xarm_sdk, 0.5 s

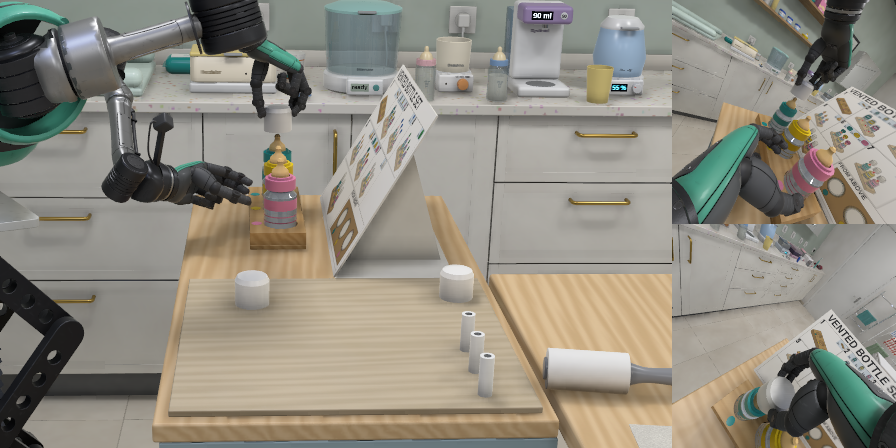R 563 -45 193, 0 0 -100, 99 -17 0, 44, tips 15 17 124, 24 76 126, 7 76 125, -10 43 56, -22 42 51. L 420 -157 88, 80 -48 -36, -52 -86 0, 66, tips 15 -6 124, 24 -87 126, 7 -88 125, -10 -40 66, -22 -39 59. Base. Camera -542 -1703 642, 57 76 -32, 80 -59 2
right.set_servo_cartesian([563.0, -45.1, 193.5, -179.9, 0.1, 80.2])
right.set_gripper_position(391)
right.move_thumb(15.3, 16.9, 124.5)
right.move_index(24.0, 76.1, 125.7)
right.move_middle(6.7, 76.0, 125.1)
right.move_ring(-9.9, 43.1, 56.1)
right.move_little(-21.8, 41.7, 50.7)
left.set_servo_cartesian([419.5, -157.3, 88.1, -179.5, -68.7, -31.7])
left.set_gripper_position(588)
left.move_thumb(15.0, -6.2, 124.3)
left.move_index(23.6, -87.3, 125.6)
left.move_middle(6.8, -87.7, 125.1)
left.move_ring(-9.6, -40.2, 65.7)
left.move_little(-21.6, -39.0, 59.1)
base.move(0.0, 0.0, 0.0)

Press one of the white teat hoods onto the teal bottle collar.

right.set_servo_cartesian([563.4, -46.2, 171.1, -180.2, -0.2, 80.1])
right.set_gripper_position(260)
right.move_thumb(15.6, 28.7, 122.6)
right.move_index(22.8, 69.7, 125.0)
right.move_middle(6.6, 70.9, 124.0)
right.move_ring(-10.1, 42.6, 56.0)
right.move_little(-21.1, 40.8, 51.2)
left.set_servo_cartesian([419.1, -158.1, 88.2, -179.4, -68.7, -31.8])
left.move_thumb(15.2, -6.0, 124.2)
left.move_index(23.5, -87.3, 125.6)
left.move_ring(-9.7, -40.1, 65.3)
left.move_little(-21.3, -39.1, 58.6)
base.move(-0.1, -0.1, 0.0)
